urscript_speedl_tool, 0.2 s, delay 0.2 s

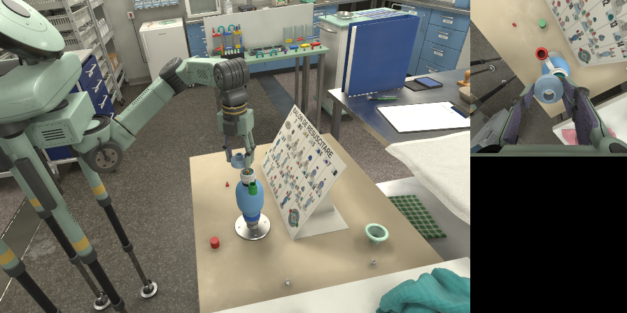R -34 481 691, -1 100 0, 92 1 -40, 50. Base. Camera 767, -5 57 82, 100 10 0

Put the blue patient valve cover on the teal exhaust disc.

speedl(in_tool([0.000, 0.006, 0.024, -0.01, 0.01, -0.20]), a=5)
rq_move(156)
set_base([0.000, 0.000, 0.00])
